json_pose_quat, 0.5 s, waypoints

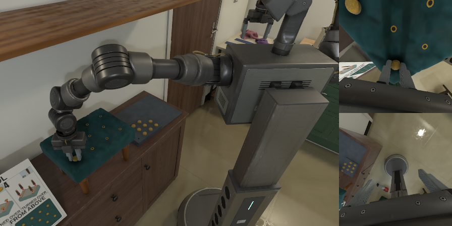R 381 -69 581, 0 0 -100, 0 -100 0, 110. L -38 779 241, 0 0 -100, -2 -100 0, 22. Base. Camera -652 525 970, 76 -14 -64, -14 -99 6
{"right": {"position": [0.381, -0.069, 0.581], "rotation": [0.000, 1.000, 0.000, 0.000], "gripper": 0.110}, "left": {"position": [-0.038, 0.779, 0.241], "rotation": [0.001, -1.000, 0.008, 0.000], "gripper": 0.022}, "base": [0.000, 0.000, 0.000]}

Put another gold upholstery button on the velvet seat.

{"right": {"position": [0.381, -0.070, 0.582]}, "left": {"gripper": 0.037}}
